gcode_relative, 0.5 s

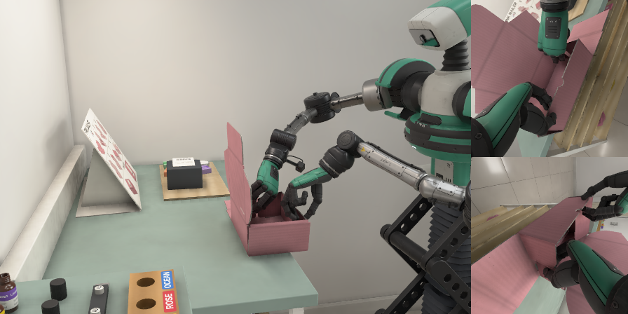R 570 -119 902, 67 -19 -72, 1 97 -24, 0, tips 16 43 122, 24 58 125, 6 54 124, -10 43 56, -22 42 51. L 483 64 931, 16 18 -97, -83 56 -3, 10, tips 17 -38 121, 23 -61 124, 6 -65 123, -10 -41 60, -21 -40 54. Base. Camera 897 1092 1377, -22 -94 -25, -97 23 -1

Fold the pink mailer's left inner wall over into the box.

T2 G91 G1 X4.4 Y1.4 Z-1.1 A-0.1 B0.7 C0.5 S36.7
T2 M100 (thumb) -1.4 22.2 3.7
T2 M100 (index) -0.2 -15.4 2.1
T2 M100 (middle) 0.0 -16.6 2.9
T2 M100 (ring) 0.1 0.0 2.0
T2 M100 (little) 0.7 0.0 1.9
